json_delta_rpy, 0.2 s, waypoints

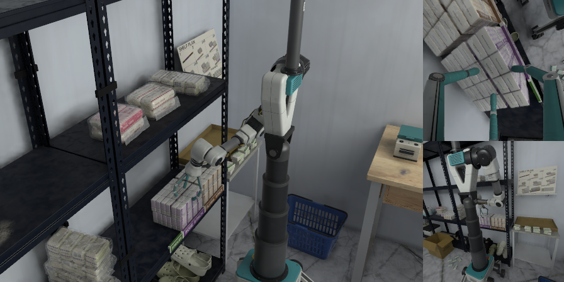R 412 127 820, 34 0 -94, -46 87 -17, 78, tips 0 -42 200, 45 26 200, -36 21 199. Base. Camera -544 1661 2117, 41 -77 -49, -89 -46 0

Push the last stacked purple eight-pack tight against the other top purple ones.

{"arm": {"position": {"x": 1.8, "y": -0.4, "z": 8.2}, "rotation": {"roll": 0.2, "pitch": 0.5, "yaw": 0.1}, "grip": 0.44, "thumb": {"thumb_x": 0.0, "thumb_y": 0.3, "thumb_z": -0.4}, "index": {"index_x": -0.3, "index_y": -0.3, "index_z": 0.0}, "middle": {"middle_x": -0.3, "middle_y": 0.2, "middle_z": 0.0}}, "base": {"forward": 0.1, "left": -0.1, "turn_left": 0.0}}
